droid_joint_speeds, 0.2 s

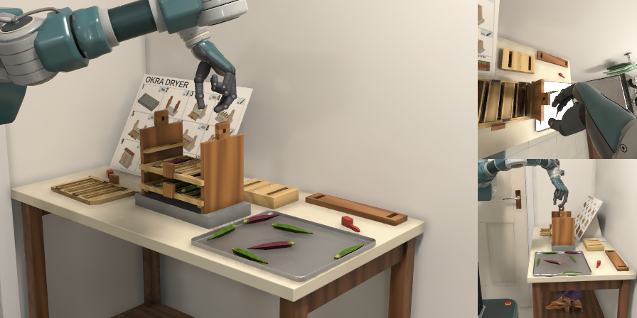R joints 114 46 -110 110 83 -96 94, 497 -188 1055, -31 -1 -95, 76 -61 -24, 21, tips 15 29 125, 24 65 125, 6 65 125, -10 40 66, -22 39 59. Torso joints 706. Base. Camera -656 -1294 1342, 72 64 -25, 66 -75 0

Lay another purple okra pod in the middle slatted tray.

[-0.11, 0.97, 0.06, 0.52, -0.75, 0.74, -1.52, 0.78, 0.000, 0.000, 0.000, 0.000, 0.000, 0.000, 0.000, 0.000, 0.000, 0.000, 0.000, 0.000, 0.000, 0.000, 0.000, -0.002, 0.000, 0.000, 0.00]
